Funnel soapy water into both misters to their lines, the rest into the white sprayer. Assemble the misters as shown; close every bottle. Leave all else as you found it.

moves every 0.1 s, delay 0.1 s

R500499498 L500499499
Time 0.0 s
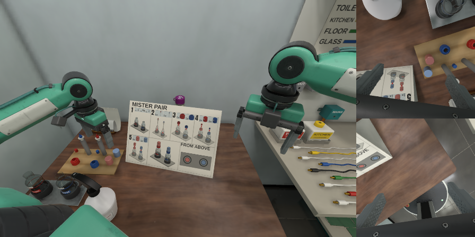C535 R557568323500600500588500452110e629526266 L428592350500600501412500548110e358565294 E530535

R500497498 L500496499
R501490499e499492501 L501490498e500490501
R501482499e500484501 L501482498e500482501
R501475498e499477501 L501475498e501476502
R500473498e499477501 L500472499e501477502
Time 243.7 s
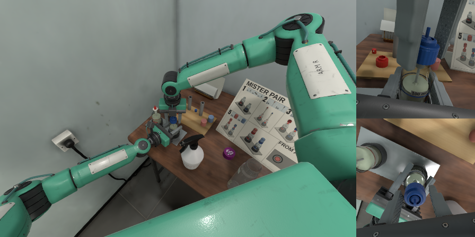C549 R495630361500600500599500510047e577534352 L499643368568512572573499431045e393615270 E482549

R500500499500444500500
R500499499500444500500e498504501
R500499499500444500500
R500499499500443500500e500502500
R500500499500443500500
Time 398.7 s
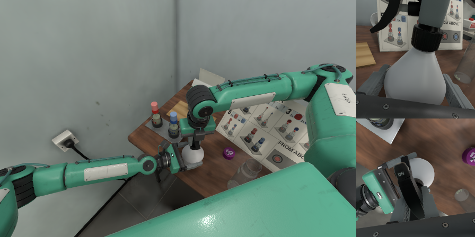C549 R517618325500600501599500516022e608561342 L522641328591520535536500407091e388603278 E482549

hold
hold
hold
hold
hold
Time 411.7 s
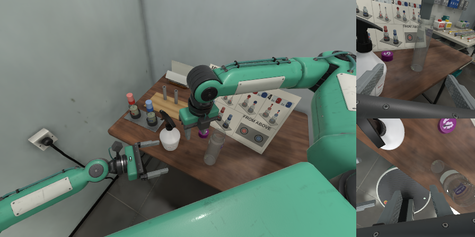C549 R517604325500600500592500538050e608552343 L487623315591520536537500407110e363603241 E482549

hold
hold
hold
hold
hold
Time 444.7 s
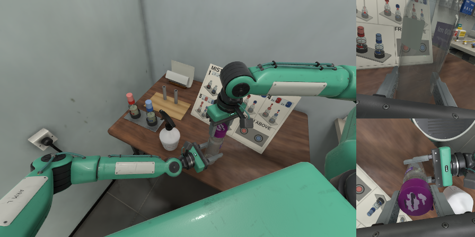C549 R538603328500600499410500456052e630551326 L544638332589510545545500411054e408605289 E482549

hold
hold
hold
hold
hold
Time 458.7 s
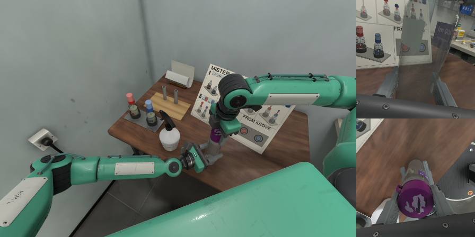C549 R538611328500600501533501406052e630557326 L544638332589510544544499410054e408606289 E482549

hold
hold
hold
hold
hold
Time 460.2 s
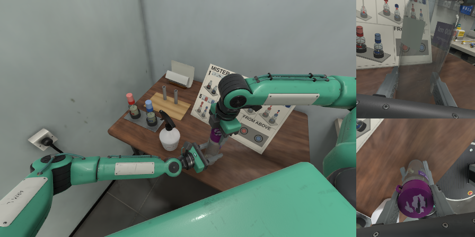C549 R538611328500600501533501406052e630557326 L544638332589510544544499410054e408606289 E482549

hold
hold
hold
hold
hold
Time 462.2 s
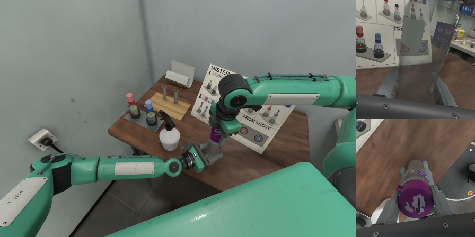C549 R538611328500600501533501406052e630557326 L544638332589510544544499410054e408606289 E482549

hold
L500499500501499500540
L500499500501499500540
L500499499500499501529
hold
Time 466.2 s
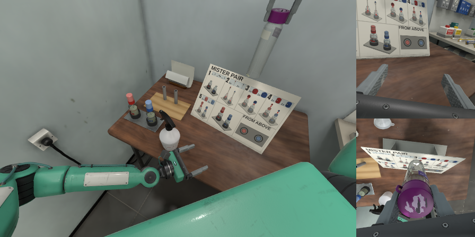C549 R580533389499600499595500468052e629519321 L524636322589511545545500411095e389603279 E482549

R531490545501480499500e473475513
R531489545502480499500e468479517
R530489543502481499500e462487524
R529492542501482499500e454492530
R525499538501483499500e450497531
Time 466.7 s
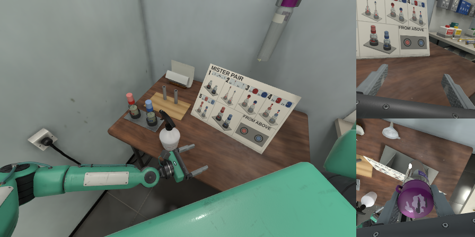C549 R596528413499600499600501503052e615509328 L524636322589511545545500411095e389602279 E482549

R520509531501485499500
R513526519501490498500
R506543508
R502554501
R501556498e527525495
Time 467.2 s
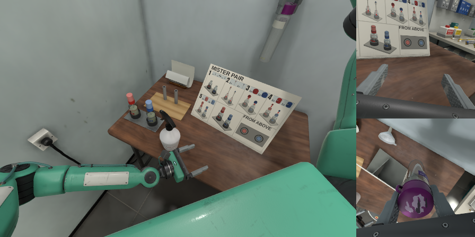C549 R604540425501600500598499521052e604513337 L525636322589511545545500411095e389602279 E482549

R498557498e522524496
R497556498e517524499
R498555498e513524500
R500555498e511526500
R500555498
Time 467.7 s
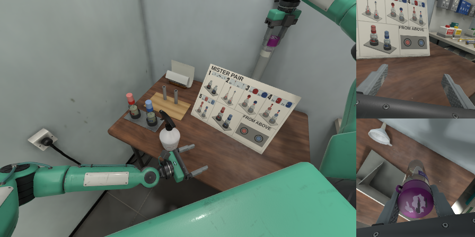C549 R604570426500600500598500521052e616526334 L524636322589511545545500411095e389602279 E482549

R499555498
R499552498
R499550498
R500542498e498515504
R500534498e497512504
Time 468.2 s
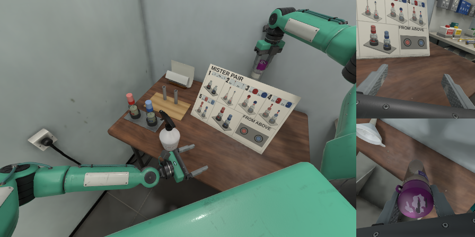C549 R604599425500600500598500520052e621538333 L524636322589511545545500411095e389602279 E482549

R499523498e496507504
R499516498e496508505
R499511498e496507505
R500508498e496505505
R500504498
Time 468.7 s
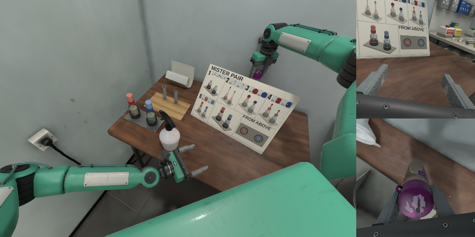C549 R604610425500600500598500520052e620542334 L524636322589511545545500411095e389602279 E482549

hold
hold
hold
hold
hold
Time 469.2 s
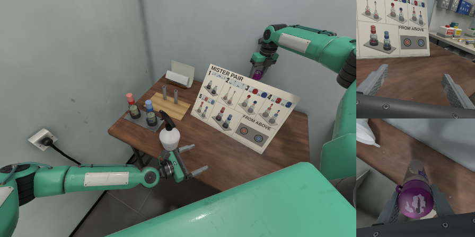C549 R604611426500600500598500520052e620543334 L524636322589511545545500411095e389602279 E482549

hold
hold
R499501499500500500524
hold
hold
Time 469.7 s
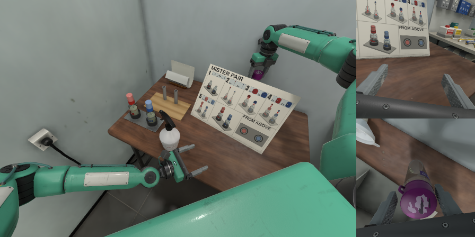C549 R604611426500600500598500520075e620543334 L524636322589511545545500411095e389602279 E482549

hold
R499490498
R499476498
R499465498
R499460497
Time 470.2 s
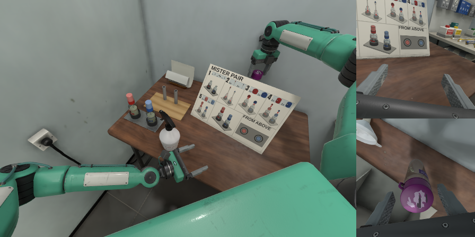C549 R603605425500600500598500520076e621542334 L524636322589511545545500411095e389602279 E482549

R498460496
R496460493e499484498
R495460490
R494458489
R495466490
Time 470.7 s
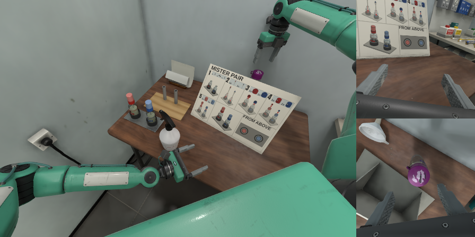C549 R602585423500600500598500520076e622534331 L524636322589511545545500411095e389602279 E482549

R497481494
hold
hold
hold
hold
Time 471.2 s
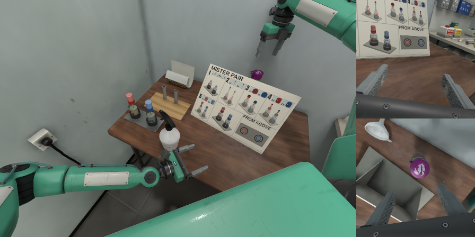C549 R602578421500600500598500520076e623531330 L524636322589511545545500411095e389602279 E482549

hold
hold
hold
hold
L495494487
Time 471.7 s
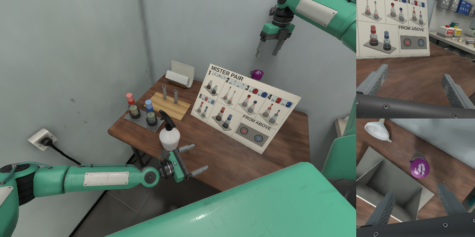C549 R602578421500600500598500520076e623531330 L524636322589511545545500411095e389602279 E482549

L490489475
L488487468e485489496
L488487468e486490495
L489487469500500499500e487492494
L489488471
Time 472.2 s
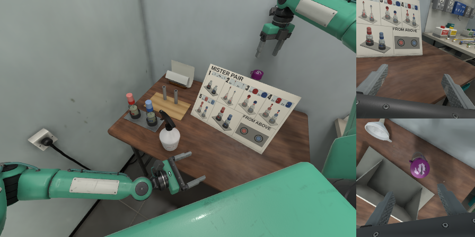C549 R601578421500600500598500520076e623531330 L520631309589511545546500411095e383598278 E482549

L494492481
hold
hold
R499499499
L499499499
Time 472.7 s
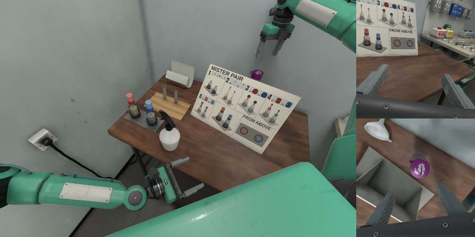C549 R602579421500600500598500520076e623531330 L518629303589510545546500411095e380597276 E482549

hold
hold
hold
hold
hold
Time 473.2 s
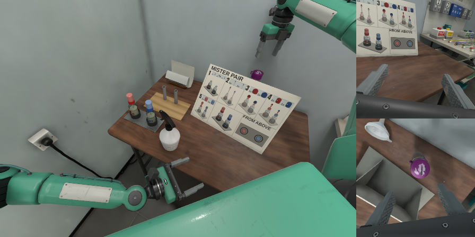C549 R601579421500600500598500520076e623531330 L518629303589510545546500411095e380597275 E482549

hold
hold
hold
hold
hold
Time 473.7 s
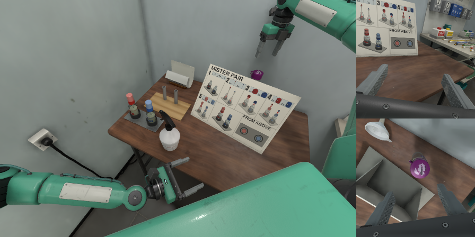C549 R601579421500600500598500520076e623531330 L518629303589510545545500411095e380597275 E482549

hold
hold
hold
hold
hold
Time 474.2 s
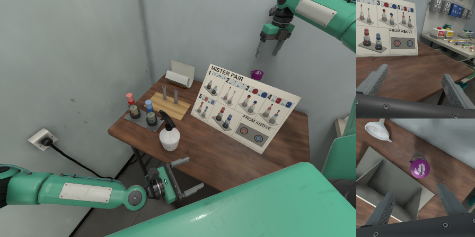C549 R601579421500600500598500520076e623531330 L518629303589510545545500411095e380597275 E482549

done
